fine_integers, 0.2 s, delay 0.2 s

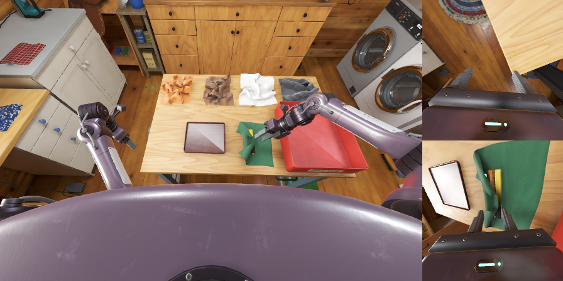R 465 -243 85, 0 50 -87, -1 -87 -50, 40. L 429 393 114, -1 0 -100, -54 -84 0, 92. Base. Head 0 63. Camera 119 -1 736, 45 0 -89, 0 -100 0
46491,-24341,8466,-26173,60,51,4013,42908,39340,11415,30133,-8765,-80,9200,0,0,0,-6,10995

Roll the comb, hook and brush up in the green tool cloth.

46533,-23885,8521,-26327,-643,50,4313,42911,39327,11426,30125,-8764,-75,9200,3,-7,5,4,10993
